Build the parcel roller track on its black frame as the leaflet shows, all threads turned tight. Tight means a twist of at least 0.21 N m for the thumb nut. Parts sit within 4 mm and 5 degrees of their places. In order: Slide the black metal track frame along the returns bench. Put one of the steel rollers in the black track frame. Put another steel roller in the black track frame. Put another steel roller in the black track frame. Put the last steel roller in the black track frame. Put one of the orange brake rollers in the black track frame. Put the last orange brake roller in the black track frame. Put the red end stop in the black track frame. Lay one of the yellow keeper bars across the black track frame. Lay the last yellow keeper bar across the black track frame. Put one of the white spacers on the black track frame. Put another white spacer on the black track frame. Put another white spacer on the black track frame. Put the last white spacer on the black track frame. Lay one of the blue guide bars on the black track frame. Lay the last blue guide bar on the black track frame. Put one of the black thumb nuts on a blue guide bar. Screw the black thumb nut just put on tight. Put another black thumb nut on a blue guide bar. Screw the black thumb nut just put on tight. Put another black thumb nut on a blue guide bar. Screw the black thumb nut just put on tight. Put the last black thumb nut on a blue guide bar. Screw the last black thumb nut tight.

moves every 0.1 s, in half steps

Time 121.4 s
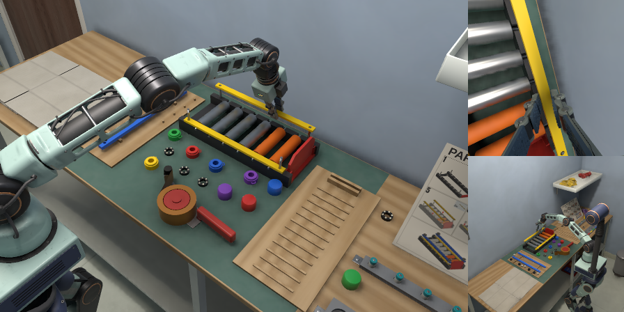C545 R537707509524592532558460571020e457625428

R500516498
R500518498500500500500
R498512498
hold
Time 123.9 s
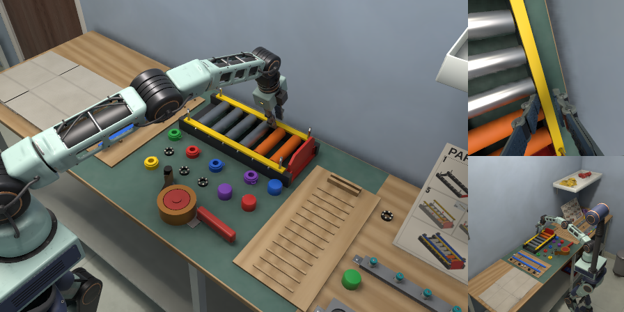C545 R538715509521593529559464572030e458635432

hold
hold
hold
R498492496
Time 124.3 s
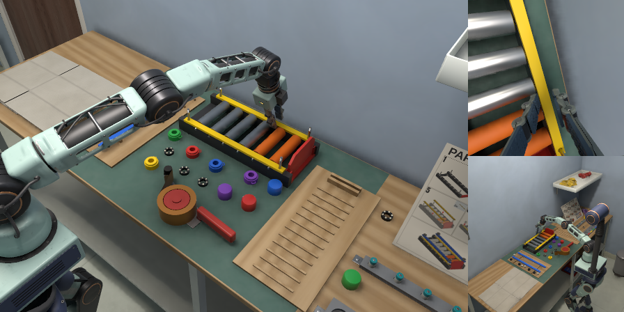C545 R538715509521593529559464572027e458635432

R494480494
R484464490498500500503
R468456489496496500500
R446448492496494500500
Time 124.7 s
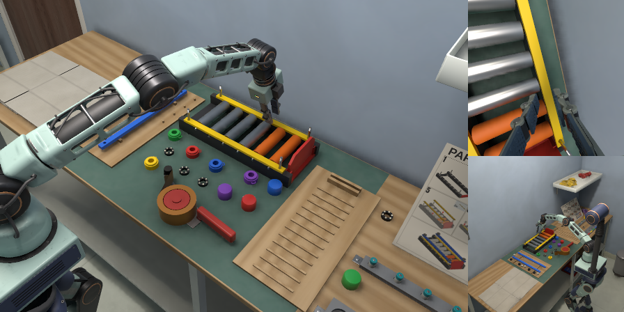C545 R532707508521594528558465574030e456624429

R426446494494492500500e473410475
R410454497492488500500e465416479
R404466499492488502500
R398478501490488504500
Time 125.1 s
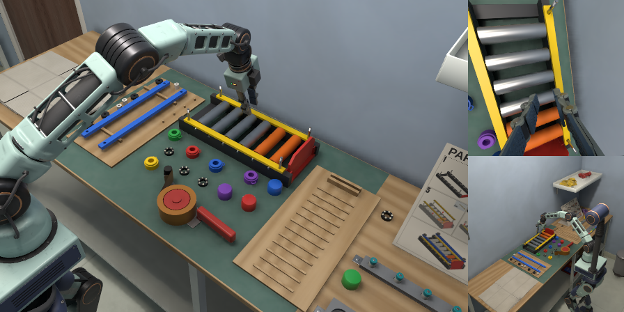C545 R513698507519595525552468580030e448605425

R396490501490486504500
R394498501492486502500
R390500501492488502500
R390500499490488502500
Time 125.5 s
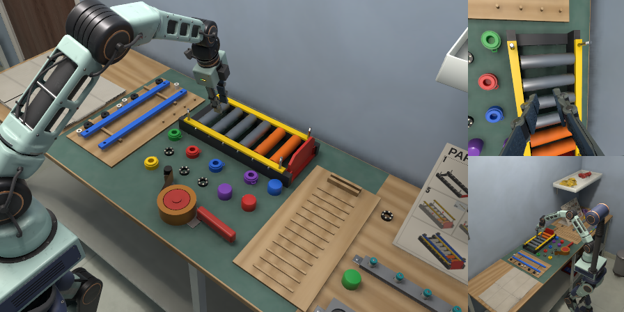C545 R489697508516596521544474586030e438593424

R394500501492488504500
R394500501492486504500e466472499
R392500501492486504500e466474501
R392502501492488502500e464476503
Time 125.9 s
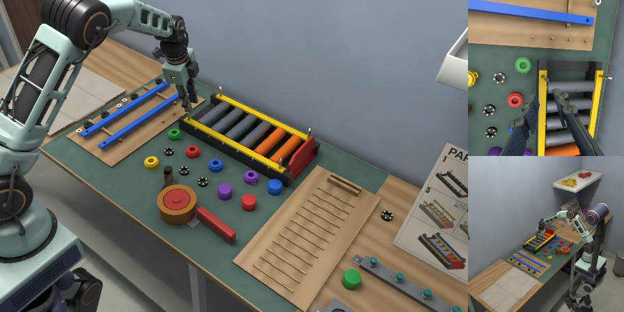C545 R465697508512598517535480591030e429586424

R390502501492488502500
R392500501492486504500
R394500501492486504500
R394502499492488504500
